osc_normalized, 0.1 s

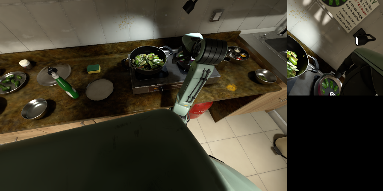R 373 494 1142, 24 33 -91, 20 91 37, 38, tips 19 16 149, 19 94 150, 8 53 80, -13 50 71. Base. Head 76 58. Camera 47 67 1526, 13 51 -85, 97 -24 0

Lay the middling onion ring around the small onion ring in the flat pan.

[0.086, 0.063, -0.036, -0.042, 0.032, -0.014, 0.59, 0.000, 0.000, 0.000, 0.000, 0.000, 0.000, 0.000, 0.000, 0.000, 0.000, 0.000, 0.000, 0.000, 0.000, 0.000, 0.000, 0.000]
